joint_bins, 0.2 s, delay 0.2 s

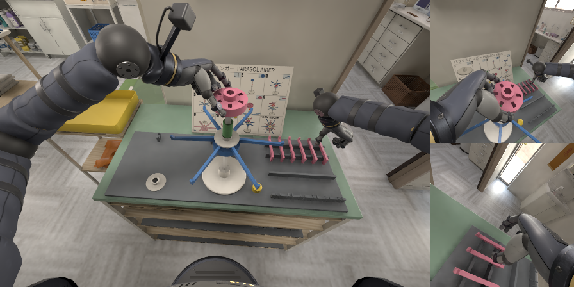R joints 83 50 -105 79 59 -92 129, 565 -443 89, 0 0 -100, -7 -100 0, 60, tips 15 9 124, 23 84 125, 6 85 125, -10 40 66, -21 39 59. L joints 76 36 -56 120 70 -69 81, 470 -24 370, -15 -64 -75, -97 23 0, 52, tips 15 -2 124, 15 -94 126, 7 -44 63, -10 -42 56, -22 -42 51. Torso joints 721. Base. Head 0 51. Camera 127 0 627, 63 0 -78, 0 -100 0

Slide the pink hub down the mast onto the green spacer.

128 128 128 128 128 128 128 92 128 128 128 128 128 128 128 128 128 128 128 128 128 128 128 126 129 127 129 126 129 128 100 128 128 128 128 128 128 128 128 128 128 128 128 128 128 128 128 128 128 128 128 128
